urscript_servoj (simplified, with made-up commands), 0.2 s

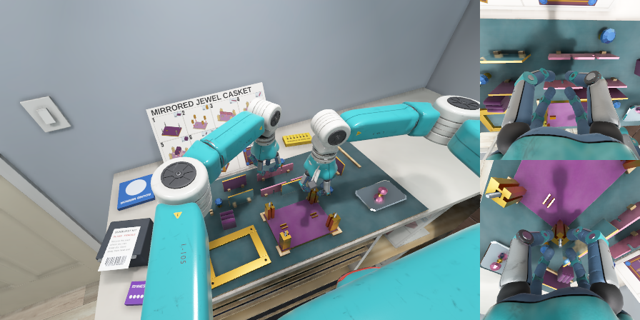R joints 82 43 -67 108 -92 94 -96, 424 -117 91, 1 -1 -100, 100 -6 1, 31, tips 0 -22 123, 23 0 123, 0 22 123, -22 0 123. L joints 97 16 -76 56 -88 84 14, 554 -13 99, 8 -5 -100, 70 -71 9, 26, tips 0 20 123, 19 0 123, 0 -19 123, -19 0 123. Torso joints 363. Base. Camera 93 191 611, 71 -19 -68, -33 -94 -9
right: servoj([1.4390, 0.7589, -1.1616, 1.8821, -1.6001, 1.6384, -1.6763])
right: rq_move(193)
right: set_thumb([0.000, -0.022, 0.123])
right: set_index([0.023, 0.000, 0.123])
right: set_middle([0.000, 0.022, 0.123])
right: set_ring([-0.022, 0.000, 0.123])
left: servoj([1.6968, 0.2789, -1.3339, 0.9762, -1.5314, 1.4673, 0.2428])
left: rq_move(203)
left: set_thumb([0.000, 0.020, 0.123])
left: set_index([0.019, 0.000, 0.123])
left: set_middle([0.000, -0.019, 0.123])
left: set_ring([-0.019, 0.000, 0.123])
set_torso([0.363])
set_base([0.000, 0.000, 0.0000])

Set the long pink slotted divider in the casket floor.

right: servoj([1.4767, 0.8089, -1.1178, 1.8905, -1.5313, 1.6850, -1.3773])
left: servoj([1.6702, 0.2401, -1.3535, 0.9279, -1.5582, 1.4231, 0.2260])
left: set_thumb([0.000, 0.019, 0.123])
left: set_middle([0.000, -0.020, 0.123])
left: set_ring([-0.020, 0.000, 0.123])
set_base([0.000, 0.000, 0.0001])
